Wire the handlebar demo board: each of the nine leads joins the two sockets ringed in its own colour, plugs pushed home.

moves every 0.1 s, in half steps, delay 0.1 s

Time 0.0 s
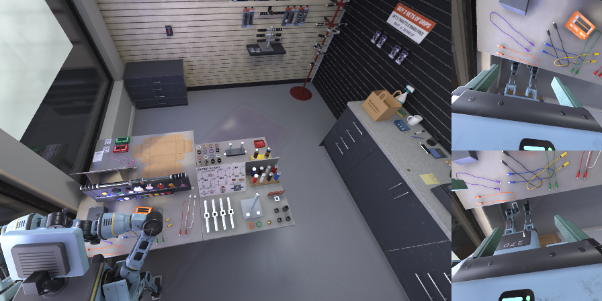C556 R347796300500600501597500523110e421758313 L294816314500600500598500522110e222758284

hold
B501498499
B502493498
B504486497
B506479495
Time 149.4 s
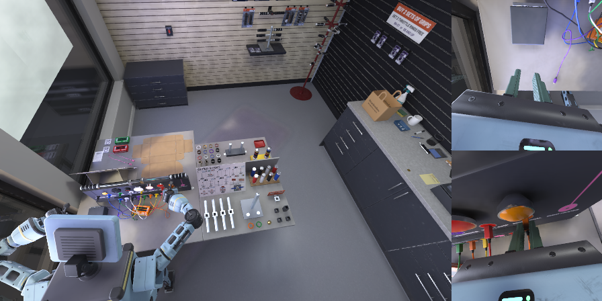C556 R406877413490576564599500516019e467806332 L262850334500600508600500496026e213790269

hold
hold
R501496494
R502484484
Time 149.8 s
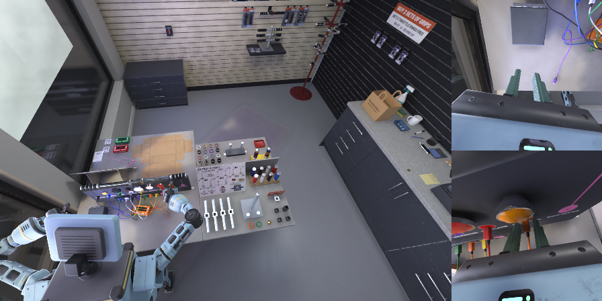C556 R406877413490576564599500516026e467806332 L262850334500600508600500496026e213790269

R503466472500502500500
R495450450500512500500
R483446431498526500500e506476495
R458466424498550500500e463484530
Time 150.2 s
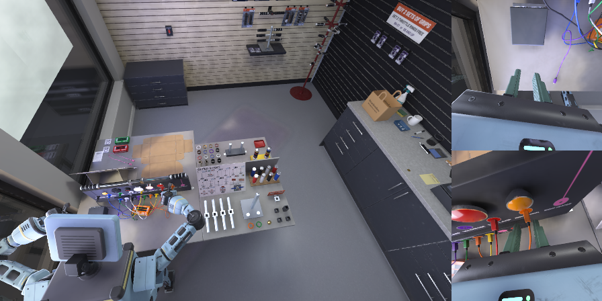C556 R405868403495576564600500507026e470802329 L262850334500600508600500496026e213790269

R437486424498572498500
R422500426498586498500
R415504423498592500500
R413510417498594500500e334518562
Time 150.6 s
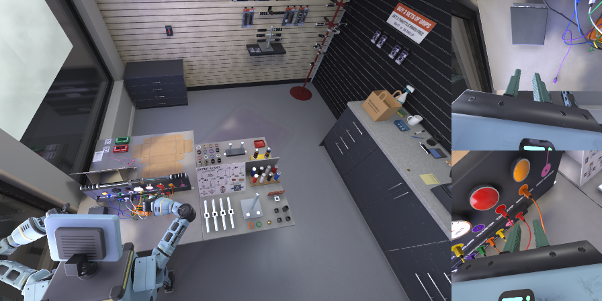C556 R390867387531577555587501450026e447805343 L261850334500600508600500496026e213790269

R412510413498594498500e328494543
R410508413498592498500e332478524
R408510413500592500500e344474507
R408516411500592500500e356480491
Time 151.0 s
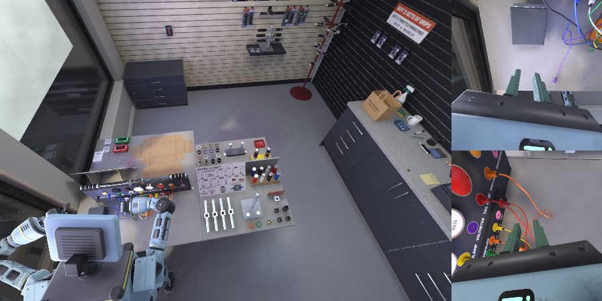C556 R371869368559577523536500407026e412802349 L261850334500600508600500496026e213790269

R404514412500592500500e369482480
R402518412500592502500e387494474
R400524412500592502500e413522475
R398524414500592502500e437540479
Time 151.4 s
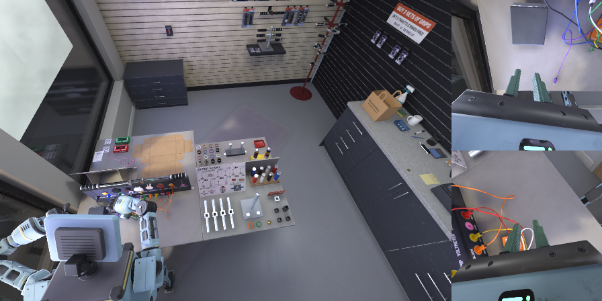C556 R350872349560578481469501405026e387801344 L261850334500600508600500496026e213790269

R396528415498590502500
R395528419500590502500
R393528421500590502500
R393530421500590502500
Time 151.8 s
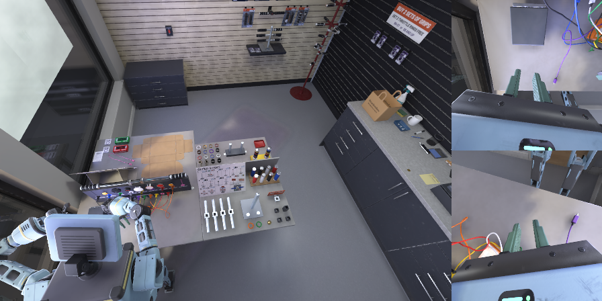C556 R328879331535578448417500444026e379811340 L262850334500600508600500496026e213790269

R395530425500588500500
R411524439500574500500
R435518455500556502500
R464518468502532502500
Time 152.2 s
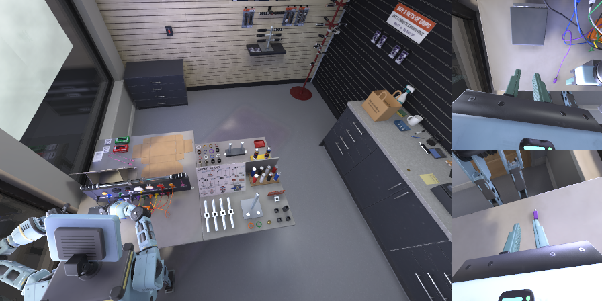C556 R308884316501579438400500498026e379816339 L261850334500600508600500496026e213790269

R489522473
R500520480
R500514486
hold
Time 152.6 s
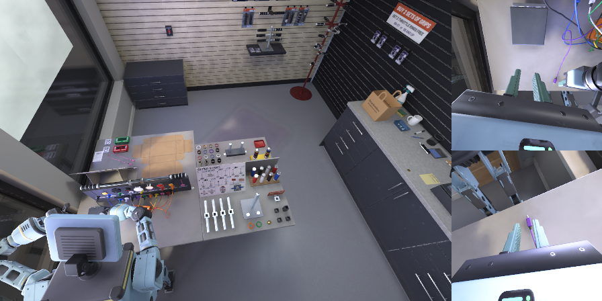C556 R307888313500579439400500500026e380818339 L262850334500600508600500496026e213790269

hold
hold
hold
R501516494
R501534488500498500500
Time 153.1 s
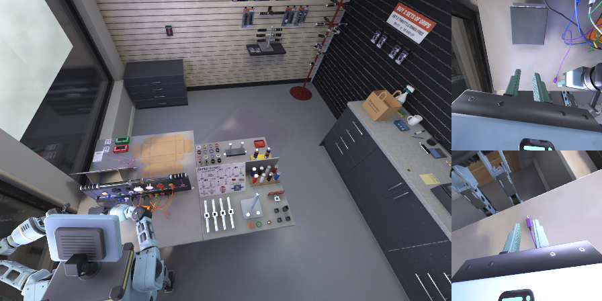C556 R308890312500579439400500500026e380819339 L262850334500600508600500496026e213790269

R498550480498496500500
R496556480
R498562484500498500500
R501558492
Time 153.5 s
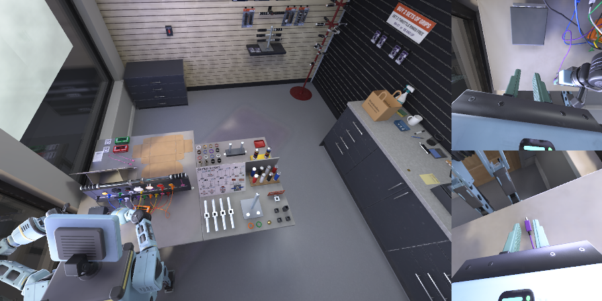C556 R307901309501578438400500498026e377827335 L261850334500600508600500496026e213790269

R499542494
R499524494
R499512494
R502508496
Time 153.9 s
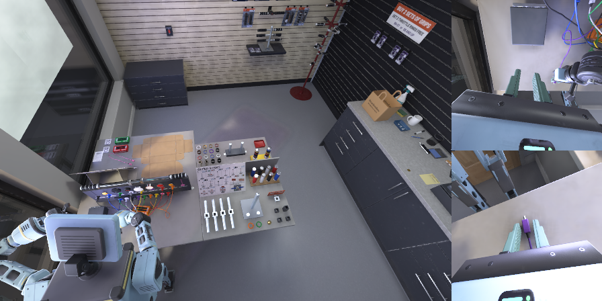C556 R307907307501579438400500498026e376831333 L262850334500600508600500496026e213790269

R500508498
hold
hold
R502506496
R502504496500500502474
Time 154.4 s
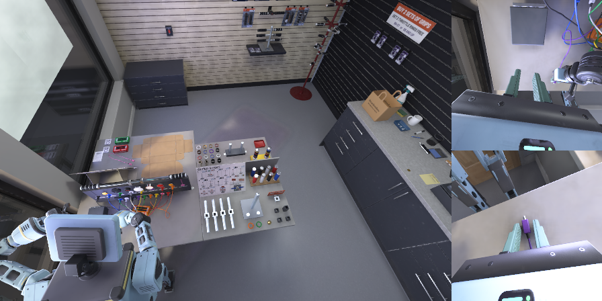C556 R307907307501578438400500498026e376831333 L262850334500600508600500496026e213790269

hold
hold
hold
R496500498500498500500
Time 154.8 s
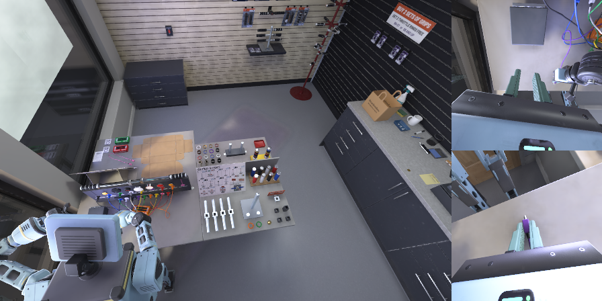C556 R308907307501578438400500498012e376831333 L262850334500600508600500496026e213790269

R502482504500494500500
R511458513500486502500
R526432531500468502500
R541420544500450500500
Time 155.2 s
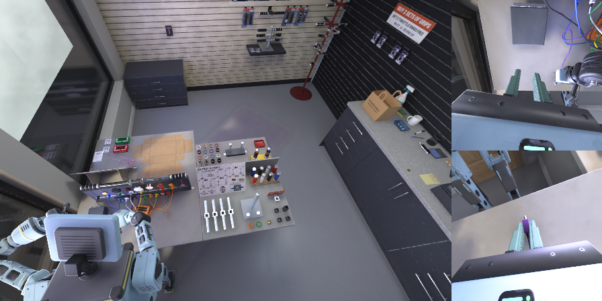C556 R309901309506579439401499489012e376825335 L261850334500600508600500496026e213790269

R554422556500434500500
R565432565500420500500
R570436571500414500500
R570438575502412500500
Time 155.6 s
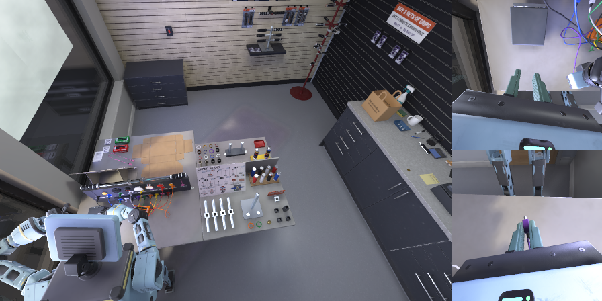C556 R321885322535579449419499442012e374815336 L261850334500600508600500496026e213790269

R569442577502412500500
R567448577502410498500
R565456577500410498500
R563464580500412500500
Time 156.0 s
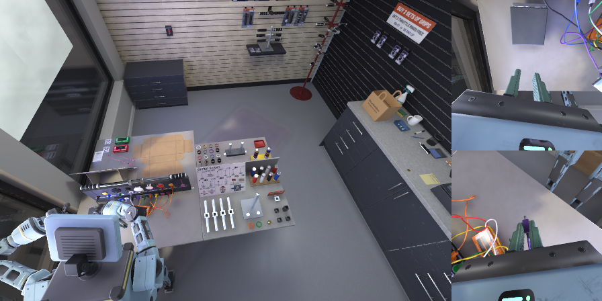C556 R335873338558579482471500404012e377803339 L262850334500600508600500496026e213790269

R561474580500414500500
R557482578500412500500
R555490577500412500500
R553498577500412502500e576452518
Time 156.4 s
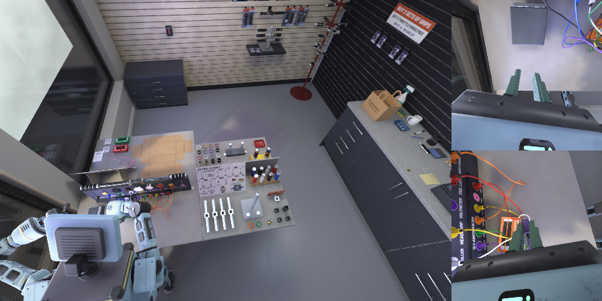C556 R348868356557579522535500406012e389792344 L262850334500600508600500496026e213790269

R550508575500412502500e584458515
R548516573500412500500e592468512
R546520571500414500500e602476509
R544522570500414502500e611484504
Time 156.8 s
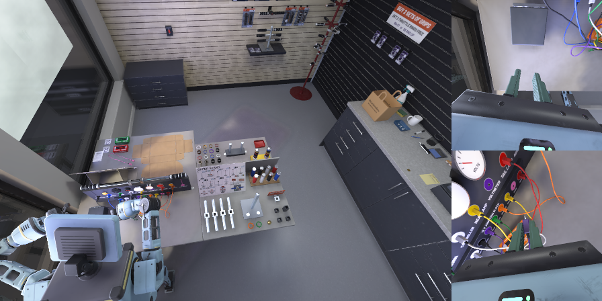C556 R358870372532579552585500447012e409784346 L262850334500600508600500496026e213790269

R540524570500416502500e631514502
R534524571500420502500e634542496
R518528571500440502500e592544494
R499522568502460502500e544538497
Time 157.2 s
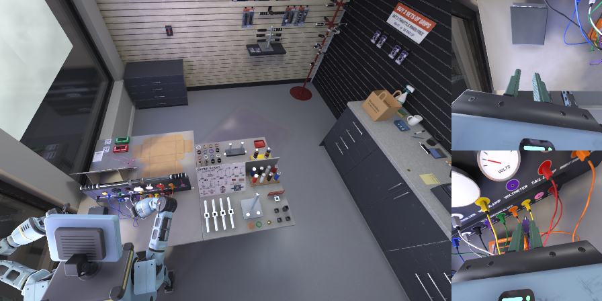C556 R367875387497579561600500504012e433790346 L262850334500600508600500496026e213790269

R492516553502480500500e516538502
R492506539e504524502
R497498526
R498500516
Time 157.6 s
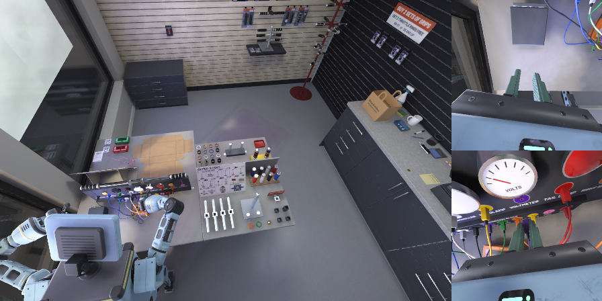C556 R365878398489579561599501517012e435795346 L262850334500600508600500496026e213790269

R499502510
R497500508
R498500504
hold
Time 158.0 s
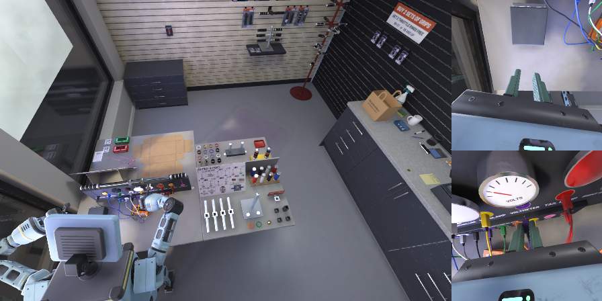C556 R365878400489579561599500517012e434795347 L262850334500600508600500496026e213790269

hold
hold
R498496504502500500500
R499494508506502501500
R497496512
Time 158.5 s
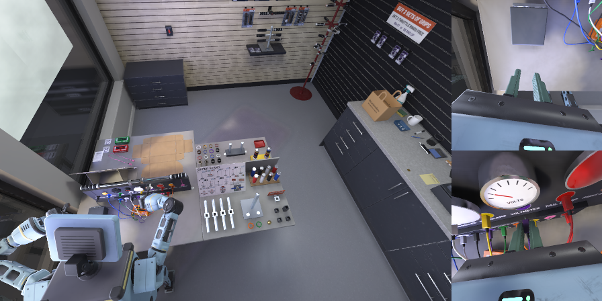C556 R365877401489577563599501516012e434795347 L262850334500600508600500496026e213790269

R499500512502500500500
R498500514
R498500516
R496500517
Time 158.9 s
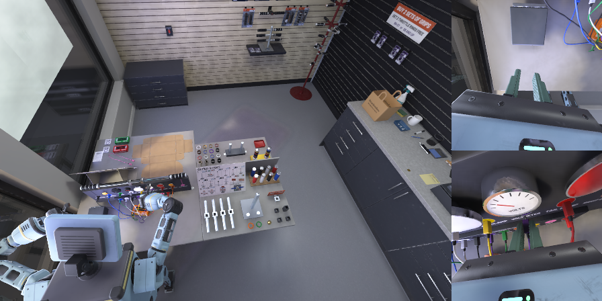C556 R364877404489577563599500516012e433796347 L262850334500600508600500496026e213790269

R498500518
R500500518
R498502520
R500502518
